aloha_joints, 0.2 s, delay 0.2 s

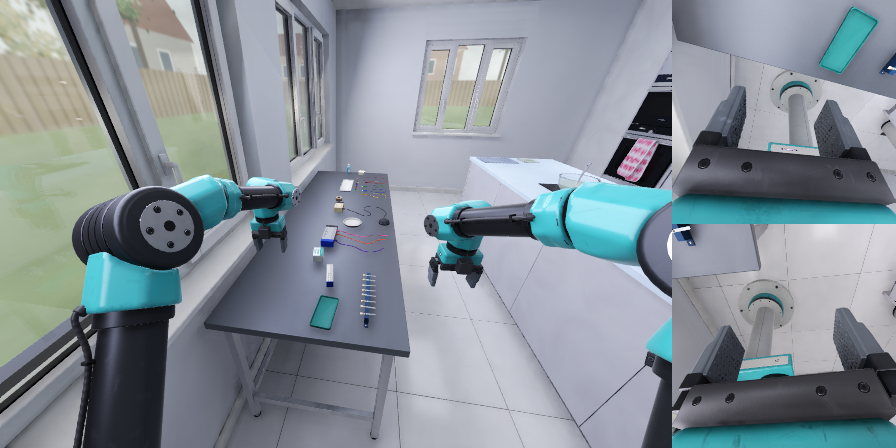R joints -9 21 103 -23 61 21, 576 -282 1079, 0 0 -100, 0 -100 0, 94. L joints -10 36 78 -21 70 18, 694 254 1087, 1 0 -100, 0 -100 0, 72. Camera 61 5 1528, 87 5 -48, 6 -100 0
[-0.171, 0.623, 1.367, -0.369, 1.228, 0.309, 0.76, -0.154, 0.372, 1.801, -0.398, 1.060, 0.366, 1.00]

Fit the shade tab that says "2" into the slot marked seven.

[-0.198, 0.744, 1.345, -0.415, 1.081, 0.405, 0.69, -0.154, 0.372, 1.801, -0.397, 1.061, 0.366, 1.00]
